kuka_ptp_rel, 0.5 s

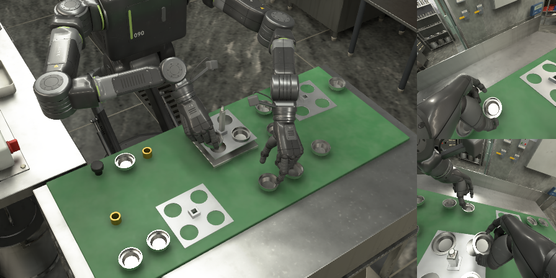R joints 92 33 -85 110 -130 79 -78, 530 -46 98, 8 33 -94, 96 -26 -1, 33, tips 15 13 125, 15 78 125, 6 44 64, -10 41 58, -21 41 53. L joints 87 16 -76 56 73 -54 38, 696 34 78, -5 -33 -94, -99 14 1, 44, tips 15 -6 124, 15 -87 126, 6 -43 74, -10 -40 66, -21 -39 60. Torso joints 247. Base. Camera 1326 -574 1079, -58 38 -72, 54 84 1

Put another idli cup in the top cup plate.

R: PTP_REL {A1 -0.55, A2 -1.54, A3 -0.27, A4 -0.65, A5 -0.87, A6 -0.28, A7 0.72}
R: GRIP(18.1)
L: PTP_REL {A1 -0.06, A2 -0.21, A3 0.02, A4 -0.40, A5 0.04, A6 0.12, A7 -0.21}
L: GRIP(44.0)
